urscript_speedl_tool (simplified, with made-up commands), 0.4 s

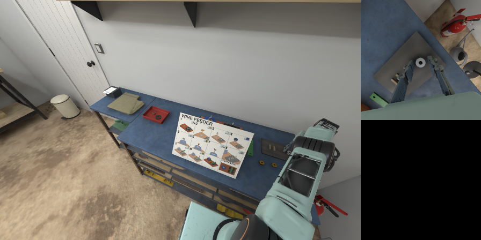R 745 730 415, 8 99 6, 62 0 -78, 44. Base. Camera 1542, 0 71 70, 100 0 0

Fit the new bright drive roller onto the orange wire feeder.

speedl(in_tool([-0.001, 0.000, 0.001, 0.00, 0.00, 0.00]), a=5)
rq_move(248)
set_base([0.000, 0.000, 0.000])
